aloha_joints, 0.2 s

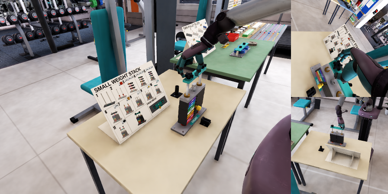R joints 77 61 65 95 -24 42 -62, 518 -186 309, 0 1 -100, 72 69 0, 44, tips 11 16 124, 26 73 125, 7 76 125, -10 40 59, -22 40 54. Torso joints 833. Base. Camera 127 374 640, 65 -51 -56, -64 -76 -5
[1.349, 1.058, 1.129, 1.649, -0.413, 0.729, -1.086, 0.45, 0.011, 0.016, 0.124, 0.026, 0.073, 0.125, 0.007, 0.076, 0.125, -0.010, 0.040, 0.059, -0.022, 0.040, 0.054, 0.833, 0.000, 0.000, 0.000]

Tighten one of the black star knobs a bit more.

[1.348, 1.058, 1.129, 1.649, -0.413, 0.729, -1.085, 0.47, 0.015, 0.018, 0.125, 0.023, 0.077, 0.125, 0.007, 0.075, 0.126, -0.010, 0.041, 0.062, -0.021, 0.040, 0.058, 0.833, 0.000, 0.000, 0.000]
